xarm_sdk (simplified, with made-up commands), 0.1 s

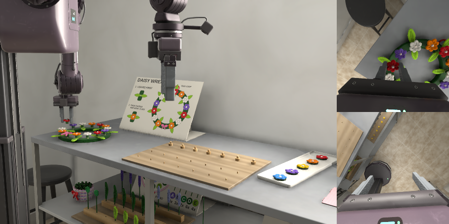R 393 -328 331, 0 0 -100, 0 -100 0, 110. L -21 611 68, 1 0 -100, 99 -12 1, 32. Base. Camera 322 -1132 434, 9 98 -18, 100 -9 1
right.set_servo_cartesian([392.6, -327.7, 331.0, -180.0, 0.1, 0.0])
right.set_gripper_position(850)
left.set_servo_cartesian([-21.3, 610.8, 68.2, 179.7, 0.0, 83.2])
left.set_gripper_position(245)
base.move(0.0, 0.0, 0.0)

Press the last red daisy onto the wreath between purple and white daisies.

right.set_servo_cartesian([392.6, -327.9, 330.9, -179.9, 0.1, 0.0])
left.set_servo_cartesian([-23.8, 610.7, 68.3, 179.8, 0.0, 82.9])
left.set_gripper_position(199)
